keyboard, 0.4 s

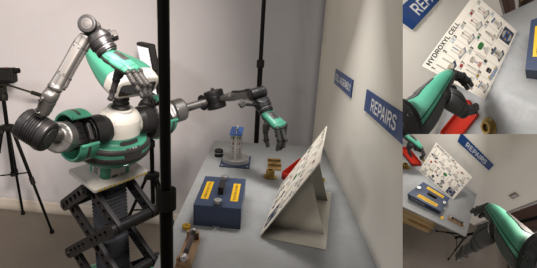R -201 206 1075, -1 100 -1, 97 0 -26, 96, tips 15 -12 123, 21 106 124, 4 106 125, -13 107 122, -28 104 102. L 290 460 1445, 5 100 0, -61 3 79, 43, tips 15 -17 124, 24 -75 125, 7 -75 125, -10 -40 66, -21 -39 59. Base. Camera 629, 0 28 96, 100 -1 0

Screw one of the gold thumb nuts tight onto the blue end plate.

L> d74 f38 w39 q7 j1 x6 thumb 0 -1 0 index 0 1 0 middle 0 1 0 ring 0 0 -1 little 0 -1 0
